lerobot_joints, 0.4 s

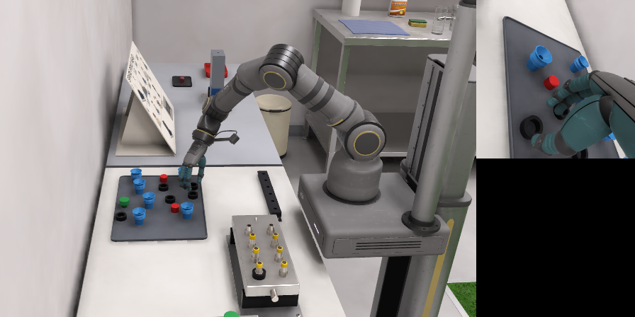R joints 2 47 -42 102 -101 -68 49, 460 -158 49, 0 0 -100, 69 72 0, 37, tips 13 15 105, 20 64 106, 5 64 106. Torso joints 547. Base. Camera 546 1198 812, -14 -88 -45, -99 13 5
{"j1.pos": 2.3, "j2.pos": 47.3, "j3.pos": -41.8, "j4.pos": 101.6, "j5.pos": -100.7, "j6.pos": -67.7, "j7.pos": 48.7, "grip.pos": 46, "thumb_x.pos": 13.0, "thumb_y.pos": 14.7, "thumb_z.pos": 104.6, "index_x.pos": 20.4, "index_y.pos": 64.3, "index_z.pos": 105.8, "middle_x.pos": 5.2, "middle_y.pos": 64.5, "middle_z.pos": 105.6, "t1.pos": 546.7, "forward.pos": 0.0, "left.pos": 0.0, "turn_left.pos": 0.0}

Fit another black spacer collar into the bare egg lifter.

{"j1.pos": 2.7, "j2.pos": 48.6, "j3.pos": -41.0, "j4.pos": 101.6, "j5.pos": -99.5, "j6.pos": -67.0, "j7.pos": 47.4, "grip.pos": 46, "thumb_x.pos": 13.1, "thumb_y.pos": 14.5, "thumb_z.pos": 104.6, "index_x.pos": 20.4, "index_y.pos": 64.3, "index_z.pos": 105.8, "middle_x.pos": 5.2, "middle_y.pos": 64.5, "middle_z.pos": 105.6, "t1.pos": 546.7, "forward.pos": -0.2, "left.pos": 0.1, "turn_left.pos": 0.0}
